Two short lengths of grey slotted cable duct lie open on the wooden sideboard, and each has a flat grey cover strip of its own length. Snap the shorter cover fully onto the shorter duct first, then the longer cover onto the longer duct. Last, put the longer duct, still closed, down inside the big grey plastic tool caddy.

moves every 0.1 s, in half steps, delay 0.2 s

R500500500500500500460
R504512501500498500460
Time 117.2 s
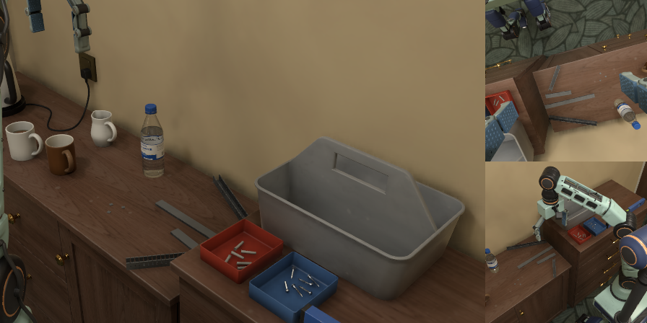C530 R420594514500600500428500569138e413566438

R513530506500494500460
R526550510500490500460
R537568514500484500460
R541580515500480500460
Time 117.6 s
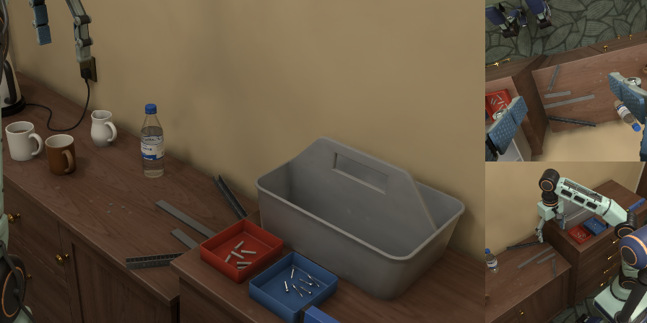C530 R422598515500600500425500566109e413566437

R546588516502478500460
R550590518502474500470
R550588518500472498500
R548588520500472498500
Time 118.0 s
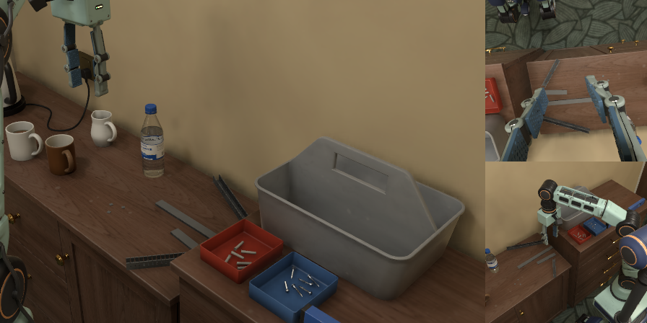C530 R432617519499600500416500554051e414565435

R546586520502472500500
R548588518502470500500
R548586516502468500500
R546584518502468498500
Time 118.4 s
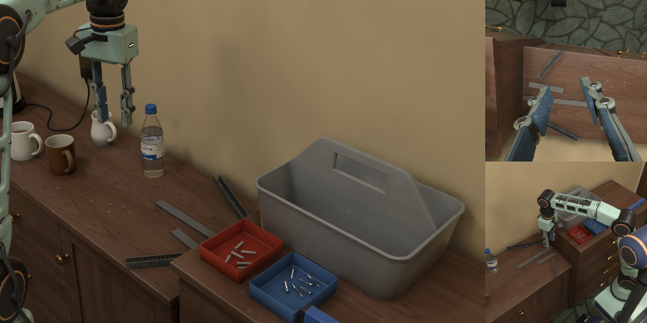C530 R443636523500600500406500534043e417566439

R546582518500468498500
R546586516500468500500
R546584516502468500500
R543582515502468498500
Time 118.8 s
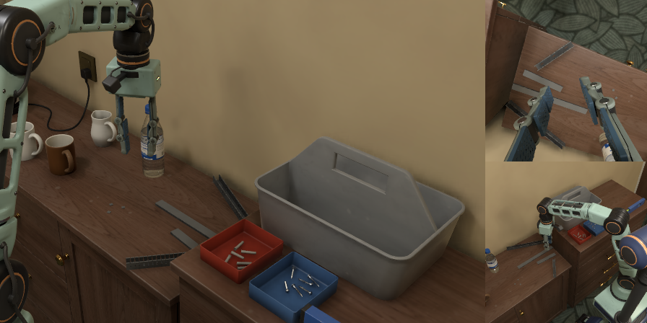C530 R453655527500600499400500510043e422569446

R542580517502468498500
R542584517502466500500
R541584515500466500500
R539582515500468500500
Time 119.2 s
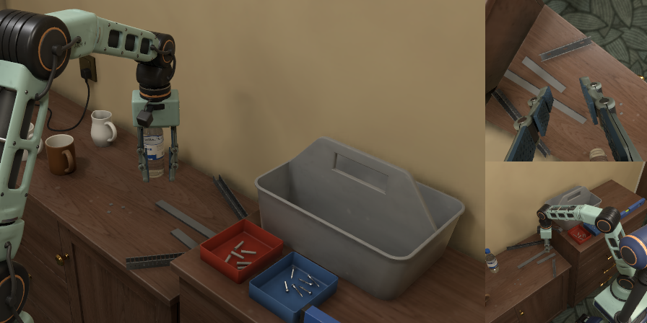C530 R462674530500600500401500484043e428574454

R537582516502466500500
R537584514502466500500
R534582510502466498500
R528582509502468498500e526538532
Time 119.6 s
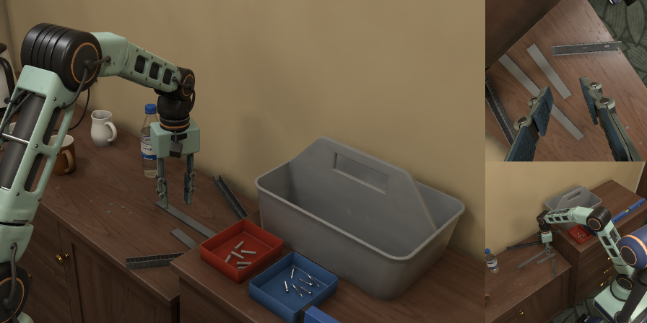C530 R471693534499600499409499459043e437582463

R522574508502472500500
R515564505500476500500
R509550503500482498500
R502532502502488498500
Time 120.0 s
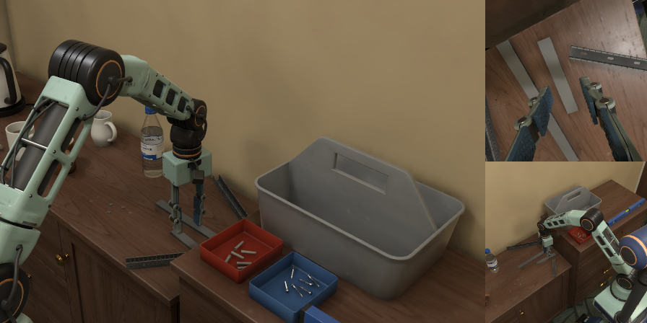C530 R477710536499600500421499439043e444591470

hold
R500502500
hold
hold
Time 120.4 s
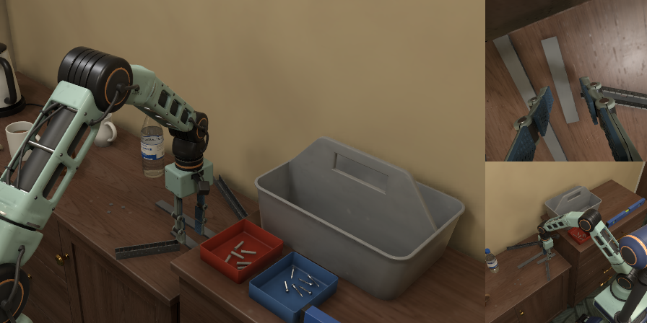C530 R478716536500600500425500433043e446595472

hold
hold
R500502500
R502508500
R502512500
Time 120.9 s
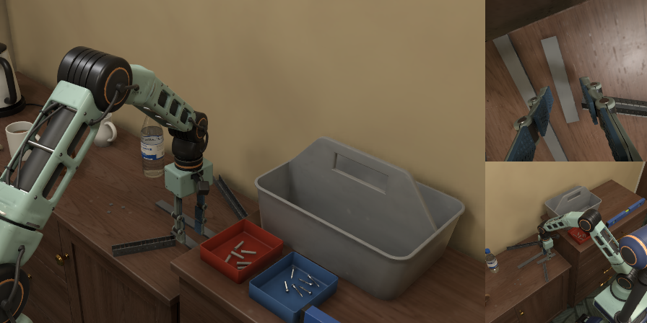C530 R478716536500600500425500434043e446594472

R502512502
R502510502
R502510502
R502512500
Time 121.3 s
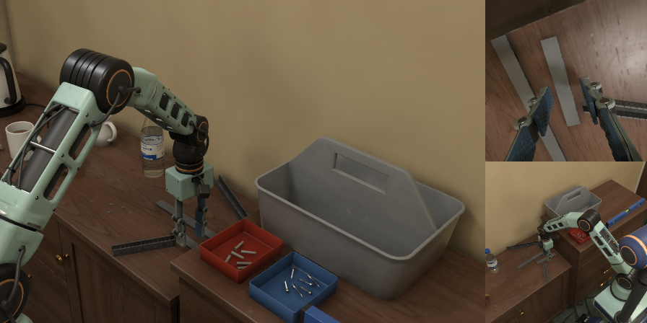C530 R478718536500600500425500434043e447596473

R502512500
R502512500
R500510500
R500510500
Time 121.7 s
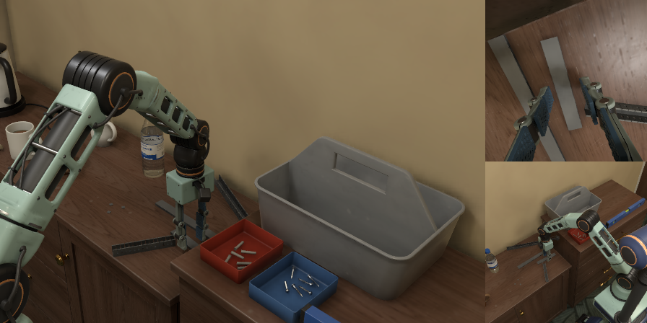C530 R478721536500600500425500434043e447597474

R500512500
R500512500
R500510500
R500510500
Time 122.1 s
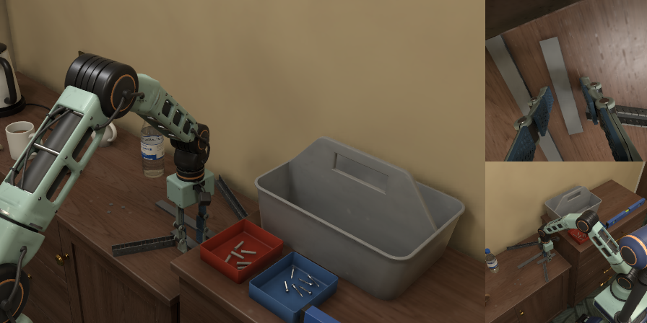C530 R478723536500600500425500434043e448598475

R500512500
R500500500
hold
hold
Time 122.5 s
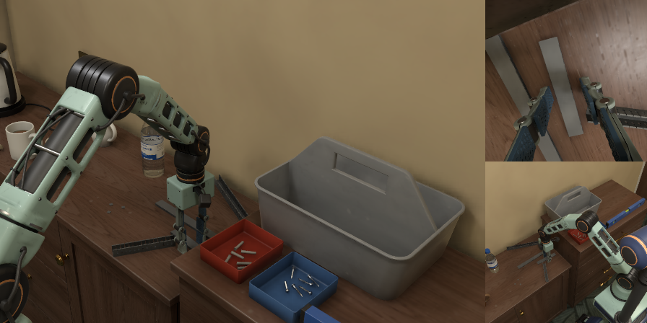C530 R478724536500600500425500434043e448599475

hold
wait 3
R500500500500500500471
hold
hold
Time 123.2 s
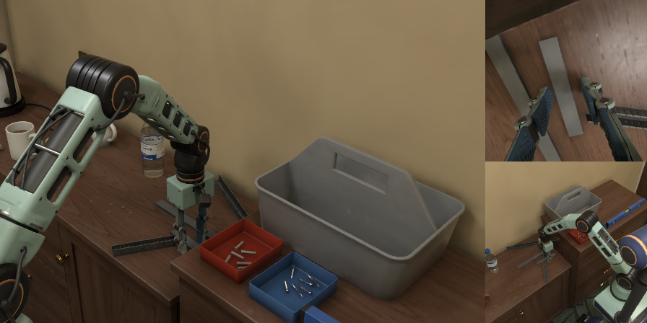C530 R478724536500600500425500434043e448599475

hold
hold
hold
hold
